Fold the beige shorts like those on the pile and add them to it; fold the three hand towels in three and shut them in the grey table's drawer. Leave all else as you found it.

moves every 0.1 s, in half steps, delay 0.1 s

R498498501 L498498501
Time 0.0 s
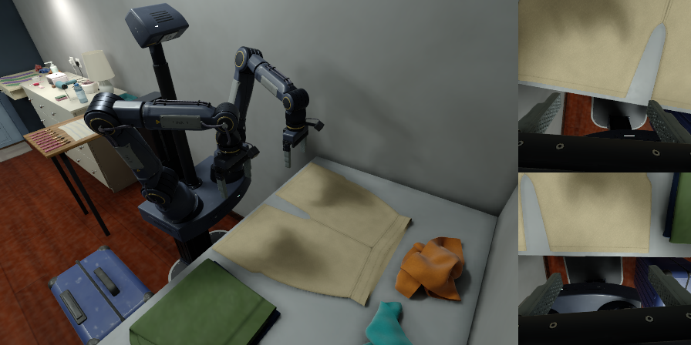C535 R471636426500600500444500417110e394568425 L523647477500600500444500417110e483570542

R494488492499506498500 L497486500
R489470478496514498500 L496464495499502498500
R481452464494522495500 L494446489496504495500
R477442457494528495500 L494436489496506495500
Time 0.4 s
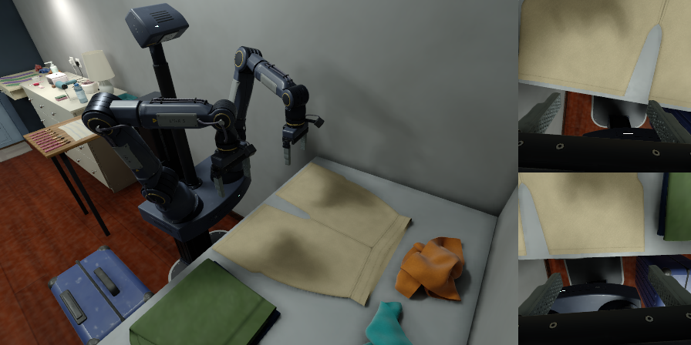C535 R470630421502600497437499423110e390569425 L523641476501600499443500418110e482569543

R475436451491532494500 L493426488496506495500
R476432448491532494500 L493422488496506495500
R473428445491534494500 L495418486496506495500
R472424443491536494500 L494414485496506495500
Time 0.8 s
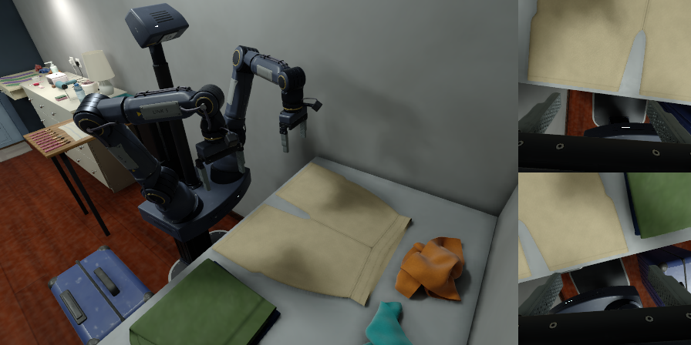C535 R464616410505599491420498440110e385569426 L522625473505600496439500421110e480569544

R472426443488536494500 L494416485496506495500
R472426443488536494500 L494416485496506495500
R473430448491534494500 L493422488496506495500
R477436453492532496500 L494428489496506495500
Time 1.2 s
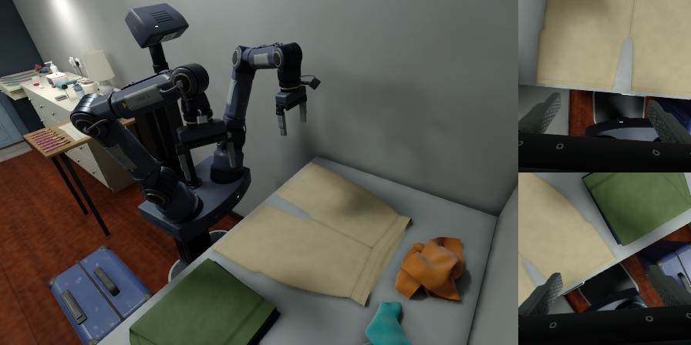C535 R459601398506598482407499463110e384569426 L521607470508599493435500424110e481569541

R479442456492528496500 L496434491496506495500
R481450462492524496500 L496444491498504497500
R483466475495516496500 L495462494499502498500
R492484489497508500500 L497482500
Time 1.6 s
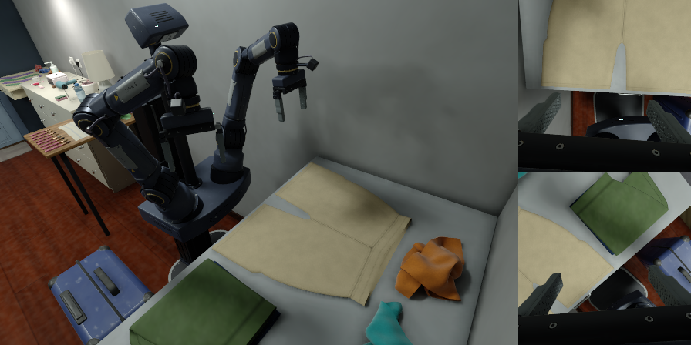C535 R455591390505597477402500480110e386569426 L520596468510599491433500426110e481569538

R497496500 L498496501
hold
hold
hold
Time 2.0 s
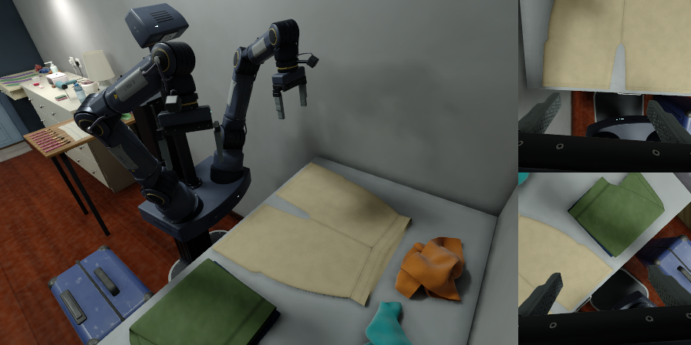C535 R455590389504597476402500481110e387569425 L520595467510599491433500426110e482569537

L497498502
R498496504
hold
L498498504
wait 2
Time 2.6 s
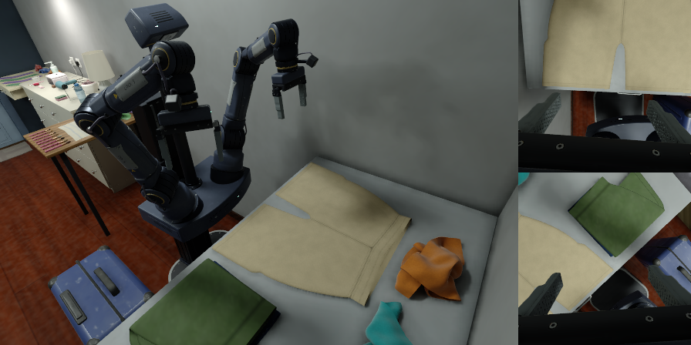C535 R455589390504597476402500481110e387569425 L520595468510599491433500426110e482569537

B501501501
B510505505
B524512513
B537519520
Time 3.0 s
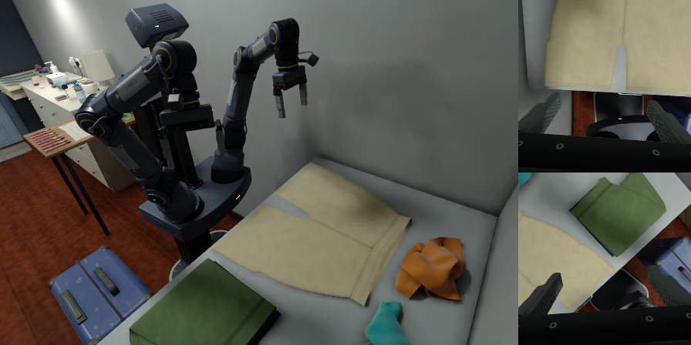C535 R460589390505597476402500480110e393569424 L524594469511599491434500425110e486569537

B543523524
R504500502 B542523523
B534518519
B521511512
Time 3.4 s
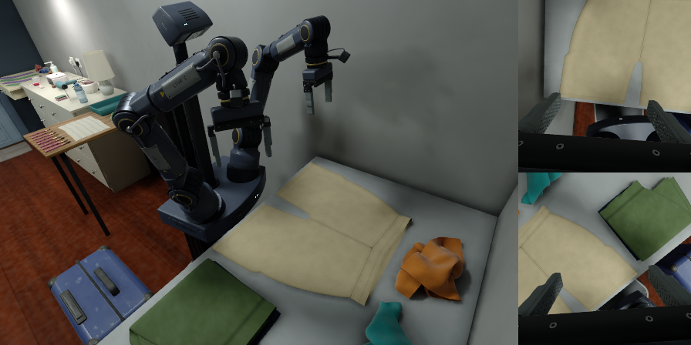C535 R489590391506597477404499473110e417569421 L547595475510599492439500420110e502569540

hold
hold
hold
L503502498
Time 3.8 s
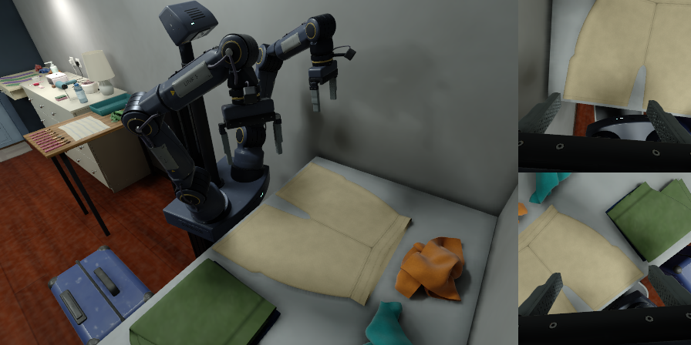C535 R490589392507597477404500473110e419569421 L548594476511599492440500420110e504569541

R506502501500500500500 L504502499500500500500
hold
L497498502
hold
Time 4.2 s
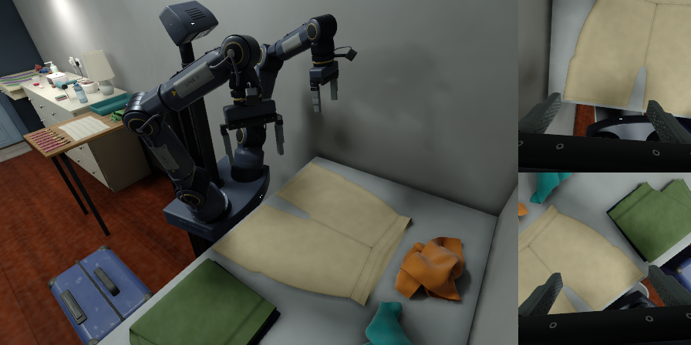C535 R491590392506597477404500473110e420569421 L548595475511599492440500420110e504569541

R498498501
hold
R500500503
R516512508499496498500 L496508508
R537524512498490497495 L496520515501500502495
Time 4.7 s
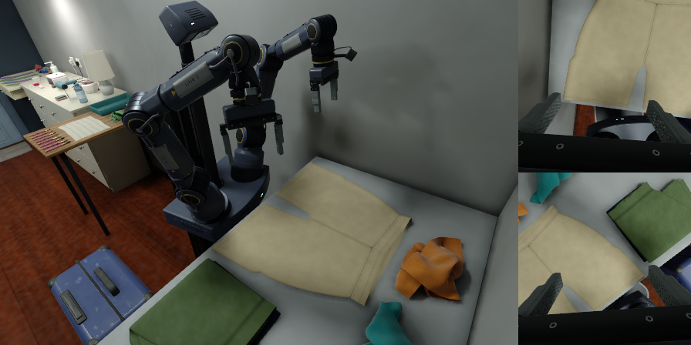C535 R491590392506597477404500473110e420569421 L549595475511599492440500420110e504569541

R549532515498486497500 L498526521
R556536518498484497491 L500528523501502502491
R560538520496484498500 L497530525
R566540520496484495496 L497534525501500502497
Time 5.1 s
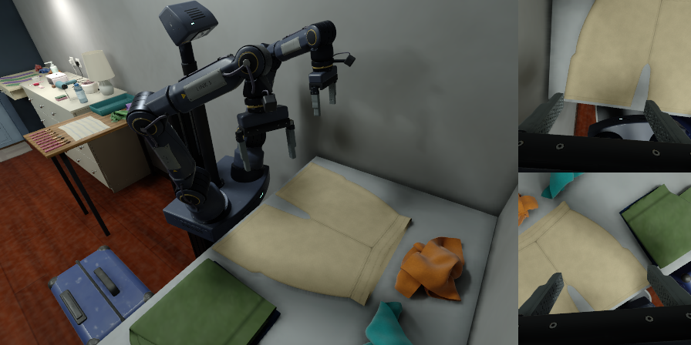C535 R501596394510597476407501464101e423569421 L548600479510599492439500420101e502568545

R568544521495482494500 L495536526501500502500
R571548521495480494496 L495538526501502502496
R575548523496480495500 L496540528501502502500
R581552524496478495496 L497542530501500502495
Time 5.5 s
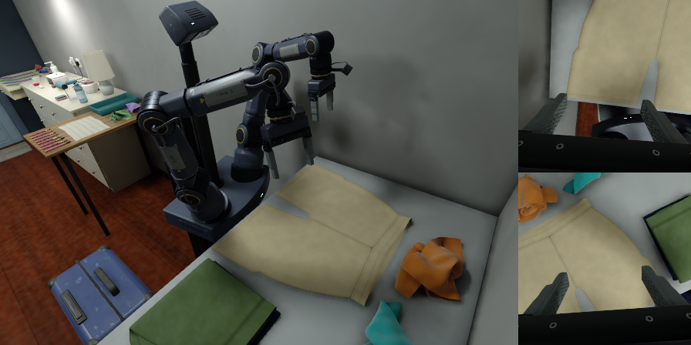C535 R516606398517595475412503452093e430569420 L548608484509599493439500421094e500568550

R584552524495478494500 L499542531502500503500
R584554524495478494496 L496542531502502503496
R588554526495476494500 L494544532
R588554526495476494495 L494544532501502502495
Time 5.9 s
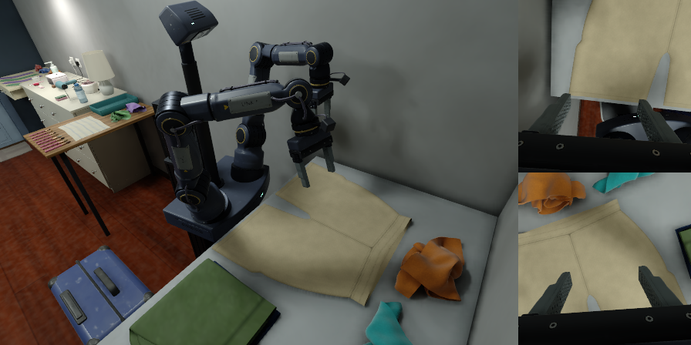C535 R536619404525594475423504437085e445571420 L548619491507600495438500422085e496569556

R588556526495476494500 L495546534
R588558526494476492496 L497546532502500503496
R589556525494476492500 L497546532502500503500
R591556527495476494495 L496546531502502503496
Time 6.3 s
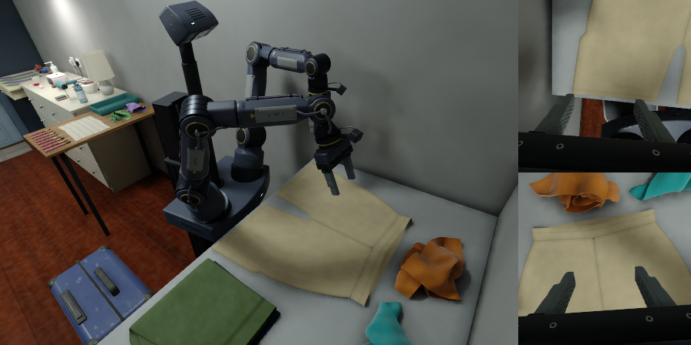C535 R555631410533592477435504424076e460575420 L547629498505600496438500422076e493569560

R589556525495476494500 L496546531
R587554525495478494496 L496544531501502502495
R582550526495478494500 L496542531
R579550525495478494497 L496540528504500502497
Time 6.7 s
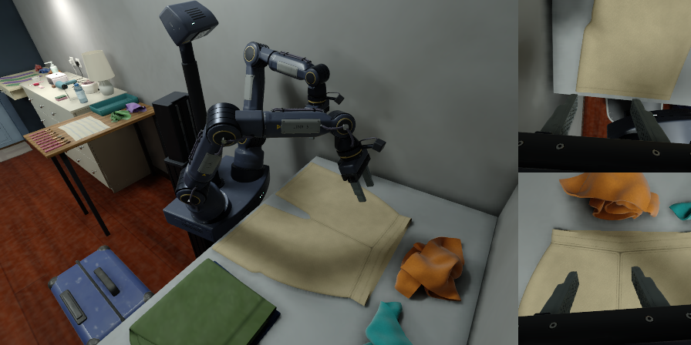C535 R574644416539590480449503414067e475583421 L547639504503600497436499423067e490570562

R578548521495480494500 L495540529504500502500
R574546519495480494496 L496538528501502502496
R570544520495482494500 L497536525501502502500
R567542519495482494497 L497536525
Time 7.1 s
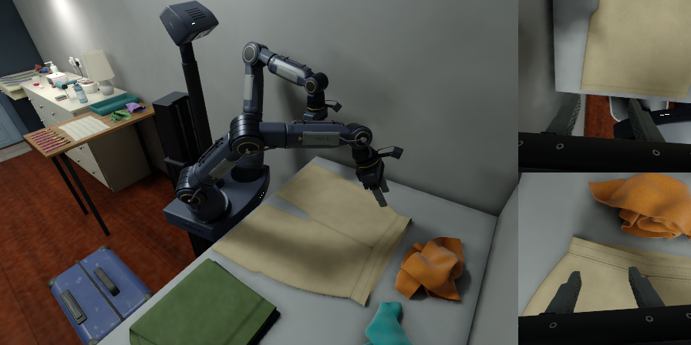C535 R589653420545588483461502408060e485591422 L547647509502600498436500423060e489570563

R562538519498482494500 L496532521
R558536517498484494500 L496528521501500502495
R554532515496486495500 L496526518
R546530515496488495500 L498526517
